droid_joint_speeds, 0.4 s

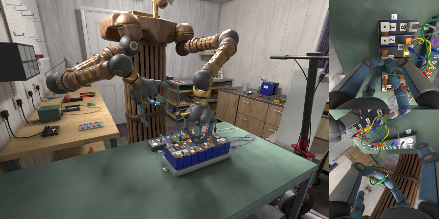R joints 96 65 -88 128 112 -89 -156, 420 -298 287, -13 69 -71, -98 -19 -1, 6, tips 0 -13 161, 115 0 177, 0 13 161, -116 0 177. L joints -8 96 -119 76 104 -63 110, 631 -223 148, 0 0 -100, -86 -51 0, 6, tips 0 13 179, 12 0 179, 0 -13 179, -14 0 179. Torso joints 439. Base. Camera 1030 -773 529, -71 62 -33, 65 76 1

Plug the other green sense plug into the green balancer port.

[0.00, 0.00, 0.00, -0.01, 0.00, 0.00, 0.00, 1.00, 0.000, 0.000, 0.000, 0.000, 0.000, 0.000, 0.000, 0.000, 0.000, 0.000, 0.000, 0.000, -0.03, -0.04, -0.06, -0.03, 0.00, 0.06, 0.00, 1.00, 0.000, 0.000, 0.000, 0.000, 0.000, 0.000, 0.000, 0.000, 0.000, 0.000, 0.000, 0.000, 0.002, 0.000, 0.000, 0.000]
